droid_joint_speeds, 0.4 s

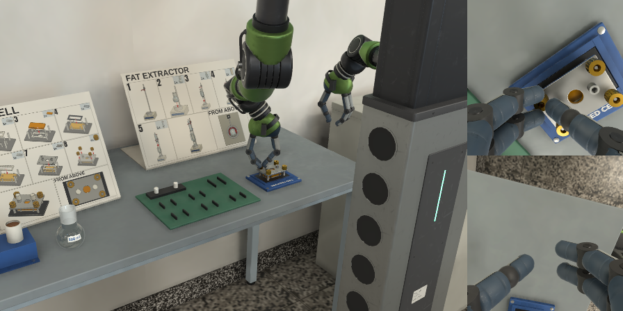R joints 20 -18 106 28 -58 132, 388 -290 142, 0 0 -100, -95 -32 0, 20, tips 0 -19 146, 12 18 146, -12 18 146. L joints -27 8 64 38 -84 68, 398 -16 55, 1 1 -100, -65 -76 -1, 0, tips 0 9 145, 12 -10 147, -12 -7 145. Torso joints 803. Base. Camera -678 854 681, 75 -53 -40, -57 -82 2

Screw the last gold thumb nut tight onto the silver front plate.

[0.00, 0.00, 0.00, 0.00, 0.00, 0.00, 0.84, 0.000, 0.000, 0.000, 0.000, 0.000, 0.000, 0.000, 0.000, 0.000, -0.23, 0.34, -0.49, -0.95, -0.65, -1.69, 1.00, 0.000, 0.000, 0.000, 0.000, 0.000, 0.000, 0.000, 0.000, 0.000, 0.000, 0.000, 0.000, 0.000]
